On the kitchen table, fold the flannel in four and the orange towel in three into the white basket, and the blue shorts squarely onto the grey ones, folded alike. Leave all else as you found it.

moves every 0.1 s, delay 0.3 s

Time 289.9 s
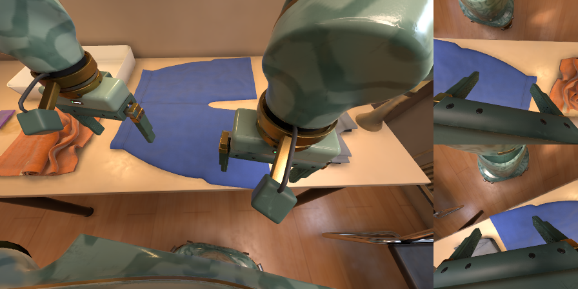C559 R518566276500600500402500518110e589520286 L450569298500600500402500518110e390483271 E510558

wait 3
Re501498498 Le502496502
Re501497497 Le503494503
R500500499e501496496 L500500499e503493504
R500501499e501496496 L500501499e503492504
Re502495495 Le504490505
Re502494494 Le505489506
Re502493493 Le505488506
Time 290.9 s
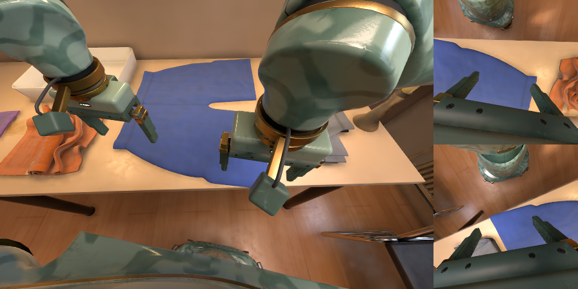C559 R519569278500600500402500518110e590523287 L450572300500600500402500518110e391485274 E510558

Re502492493 Le506488506
Re501491492 L500501500e506488507
Re501491492 Le507487508
Re501490491 Le507487508
R499500500e501490491 Le507487508
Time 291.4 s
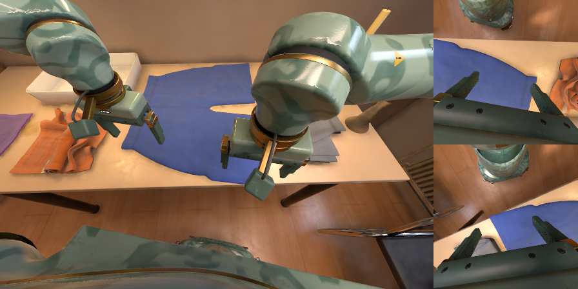C559 R519578283500600500402500518110e591527288 L451581304500600500402500518110e395487282 E510558

Re501489491 Le508487508
Re501489491 Le508488508
R500499499e501489491 L501500500e508489507
Re500489492 L501500499e508490507
Re500490492 Le507491506
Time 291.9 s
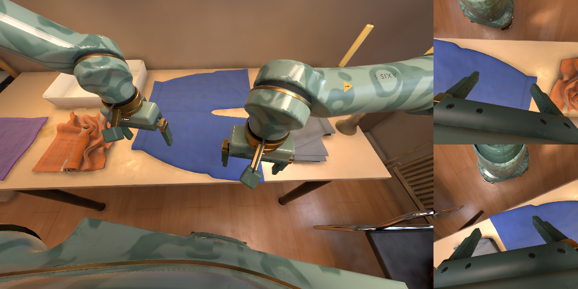C559 R520590289500600500402500518110e593534290 L452593311500600500402500518110e400492292 E510558

Re500490492 Le506491505
Re499490492 Le506492505
Re499490492 Le507492505
R499499500e499490492 Le507492505
Re498489492 L501499499e507493505
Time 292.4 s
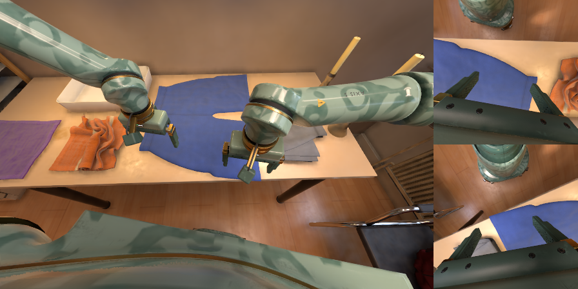C559 R521602294500600500402500518110e593540291 L453604316500600500402500518110e405498301 E510558

Re498489492 Le507493504
Re499490492 Le506493504
R500499500e499490493 Le505494503
Re499491494 Le504495502
Re499493495 Le503497501
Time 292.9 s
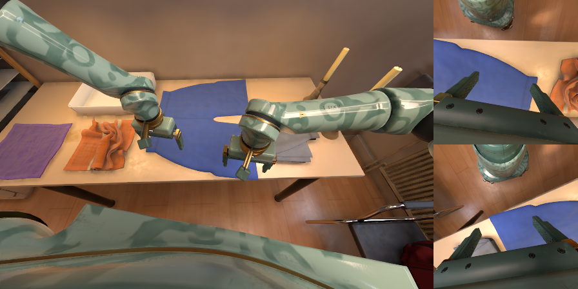C559 R522613299500600500402500518110e593546291 L454616321500600500402500518110e410506309 E510558

Re499494496 Le501498501
R500498499
Re500496497 Le500498500
L500498500
hold
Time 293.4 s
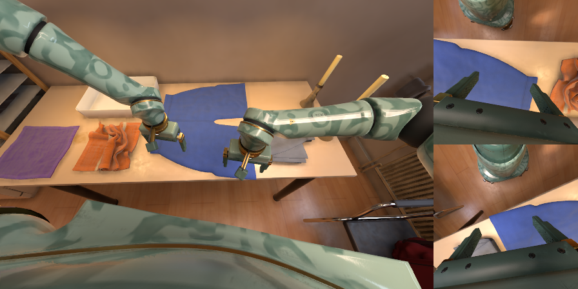C559 R523622302500600500402500518110e592550291 L454624324500600500402500518110e412512313 E510558

hold
hold
hold
L500499499
hold
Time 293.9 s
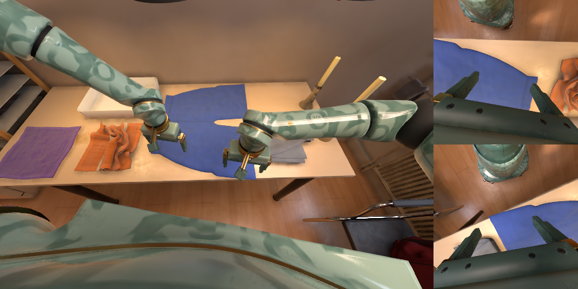C559 R523623302500600500402500518110e592551291 L454626324500600500402500518110e413514314 E510558

E501500
E514499
E541496
E575494
E603491
E617490
E612490
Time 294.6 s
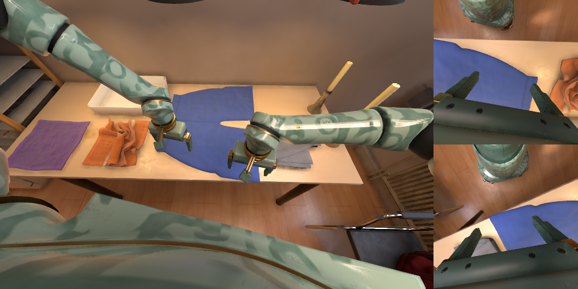C558 R529623300500600500404500527110e597551282 L463626328500600500404500527110e420514321 E515558

E590492
E555495
hold
hold
hold
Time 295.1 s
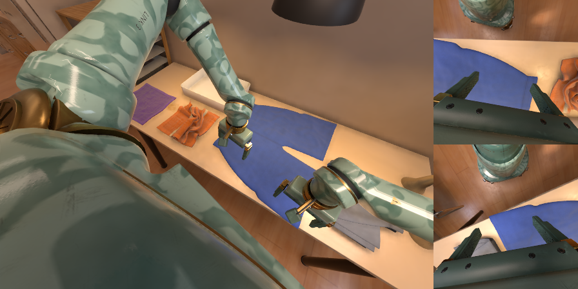C555 R560624273500600500432500573110e609552223 L518627332500600500432500574110e479514349 E547555

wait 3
E497500
E481496
E452489
E417480
E387473
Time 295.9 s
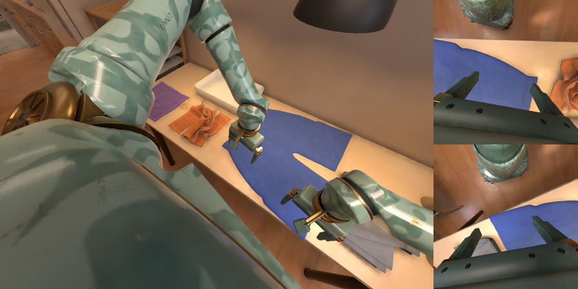C555 R562624270500600500436500577110e608552217 L524627331500600500436500577110e485515350 E550555

E368469
E364468
E374470
E398476
E433484
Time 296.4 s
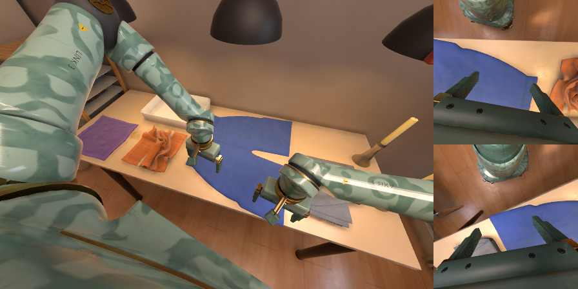C549 R540626291500600500410500543110e604554262 L480629330500600500410500543110e437516331 E525549

hold
hold
hold
hold
hold
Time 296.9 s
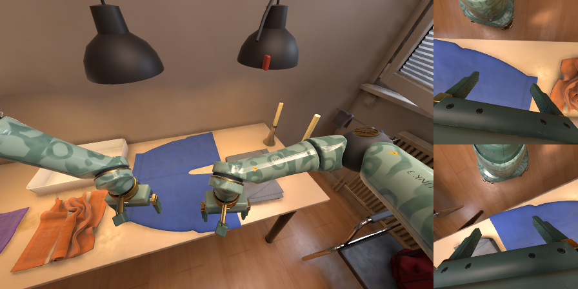C542 R506628302500600500400500494110e576556308 L434631307500600500400500494110e396519287 E496542

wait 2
R500499500
hold
Re501500501 L500499500e498501498
Re501502503 Le497501497
Re502504504 Le497502497
Re502505504 L500498500e496502497
Re502506505 L500498499e496502496
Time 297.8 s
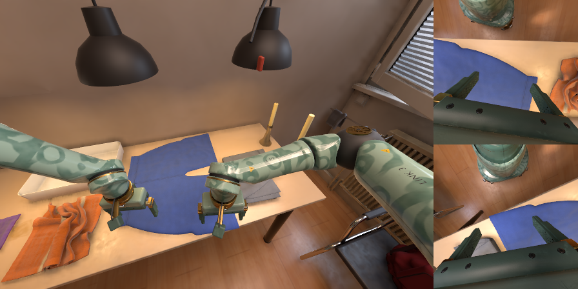C542 R505628302500600500400500492110e574555309 L433630306500600500400500493110e395518285 E495542

Re501507506 Le496503496
R500499499e501508507 Le495504495
R500498500e501508507 Le495505494
Re501509507 L500499500e495506494
Re501509507 L500498500e495506493
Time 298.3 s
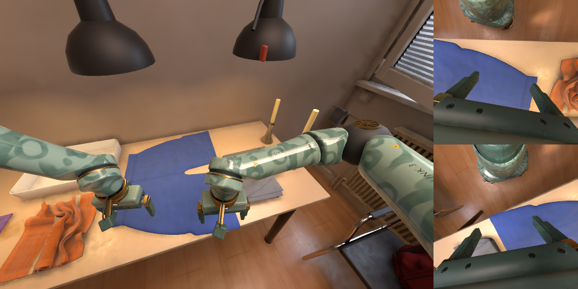C542 R505620299500600500400500492110e575551308 L433623303500600500400500493110e393513280 E495542

R501499499e500509507 Le495506493
Re500509508 Le495507493
R500500499e499510508 Le495508492
Re499511508 Le494509492
R500500499e499510508 L499499499e495509492
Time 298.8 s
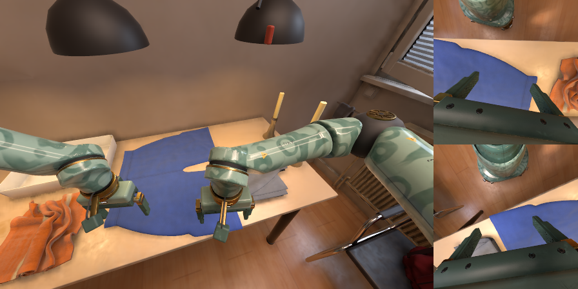C542 R505609295500600500400500492110e576545308 L433612298500600500400500493110e391505273 E495542

Re499510508 Le495509492
Re499510508 Le495510492
R500500500e498510508 L500500500e495511492
Re498510508 Le495512492
Re498510508 Le495512492
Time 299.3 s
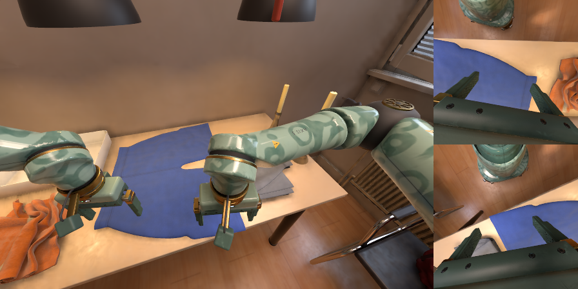C542 R505597289500600500400500492110e576539307 L434600293500600500400500493110e388498263 E495542

R501500500e498510508 Le496512492
Re498509507 Le497511494
Re498507505 Le497508496
R500500499e498504503 L500500499e498506498
Re499504503 L500501499e499505499
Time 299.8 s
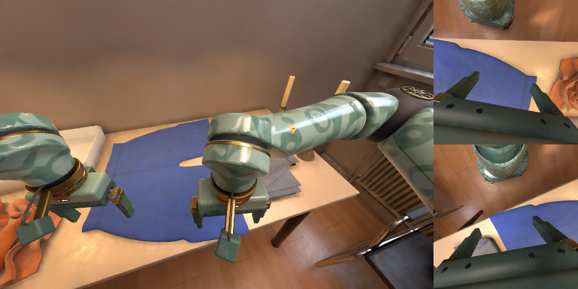C542 R506586284500600500400500492110e575533306 L434589287500600500400500493110e386493253 E495542

hold
hold
hold
hold
R500501500
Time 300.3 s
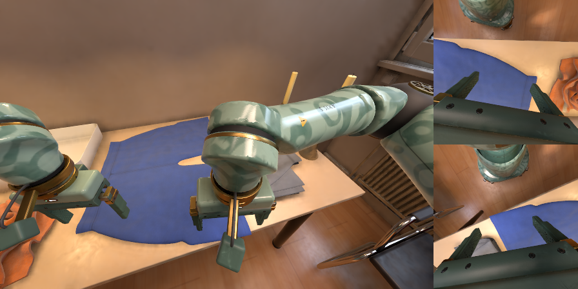C542 R506582282500600500400500492110e574532305 L434585285500600500400500493110e385493249 E495542

hold
hold
L501500499500499499500
L502499499500496497500
L504497500500491495500e496500493
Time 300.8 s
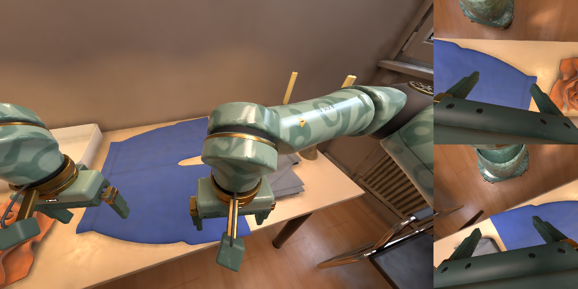C542 R506583282500600500400500492110e574532305 L434586286500600500400500493110e385493249 E495542

L506495500500487492500e496499490
L510493501500482489500e494501488
L512491502500478486500e491503484
L515488504500473482500e489505481
L517483507499469478500e487506477
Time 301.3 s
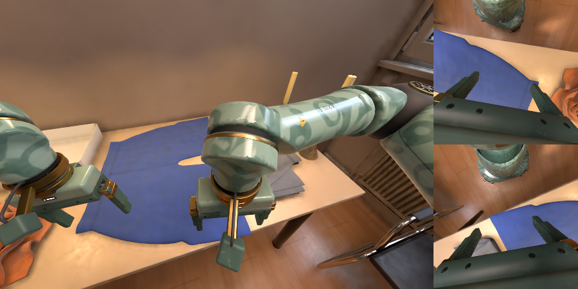C542 R506583282500600500400500492110e574532305 L436584286510599501403510477110e383493247 E495542

L518478511497466475500e487509477
L518473516496462471500e486512476
L516467521494459467500e484515473
L513460525492457463500e484519474
L507454530489456458500e484523475
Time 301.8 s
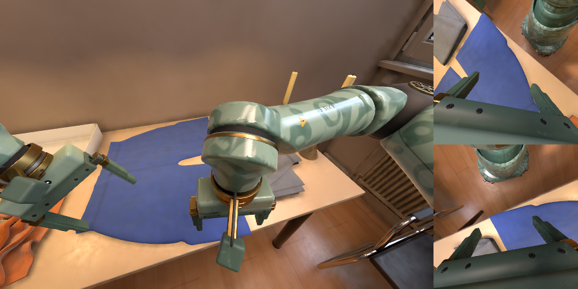C542 R506582282500600500400500492110e574532305 L445575290544589513440540430110e377495236 E495542

L499450534487455453500e485526476
L490448535484456449500
L480448535481458445500
L470453534479460441500
L461462533476463437500
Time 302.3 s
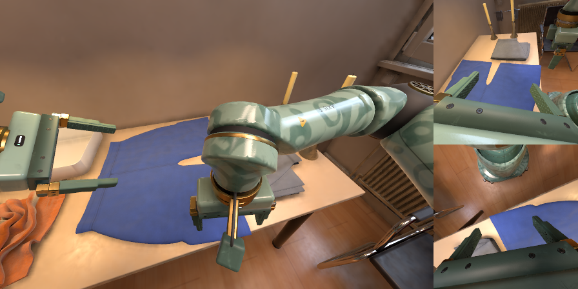C542 R506583282500600500400500492110e575532305 L449552306573547550541527413110e369505223 E495542

L457475531474466434500
L457490528472470434500
L462505524470473434500
L471518520469476435500
L482531516467479438500e499538521
